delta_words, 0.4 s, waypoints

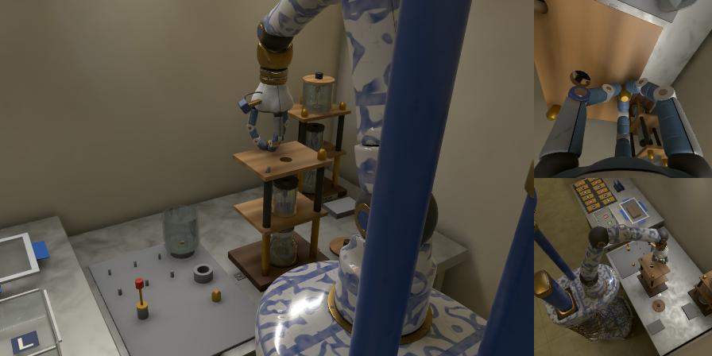R 19 383 968, -1 100 6, -34 -6 94, 11, tips 0 -11 143, 13 5 145, -14 9 145. Base. Camera 676, 1 43 90, 100 -3 0

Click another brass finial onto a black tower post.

R down 1 tipaway 0 open 2t500499500i501501500m499501500 B500500500
